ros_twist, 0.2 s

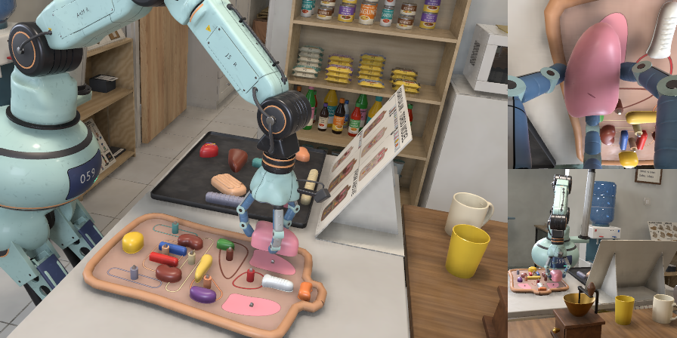R 556 -182 62, -2 1 -100, -59 -81 0, 58, tips 0 -37 147, 33 18 146, -32 19 147. Base. Camera 677 -970 582, -18 88 -43, 97 24 8

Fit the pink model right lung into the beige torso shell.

twist: {linear: {x: 0.023, y: -0.066, z: -0.020}, angular: {x: 0.00, y: 0.00, z: -0.05}}
gripper: {position: 0.044}
thumb: {thumb_x: 0.000, thumb_y: 0.000, thumb_z: 0.000}
index: {index_x: 0.000, index_y: 0.000, index_z: 0.000}
middle: {middle_x: 0.000, middle_y: 0.000, middle_z: 0.000}
cmd_vel: {linear: {x: 0.000, y: 0.000}, angular: {z: 0.00}}
